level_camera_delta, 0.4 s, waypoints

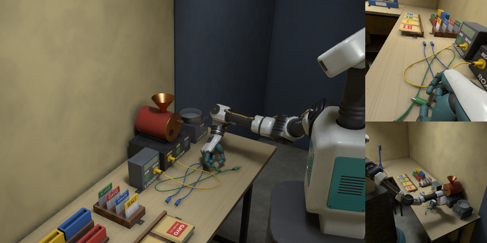R 149 944 1352, 27 88 -38, -82 0 -57, 12, tips 18 28 106, 18 66 108, 6 43 74, -10 40 66, -21 39 59. Base. Camera 1782, 0 47 88, 100 0 0

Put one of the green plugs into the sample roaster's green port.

R503521494500501500501t500500500i500501500m500501499r500500500l500500500 B500500500
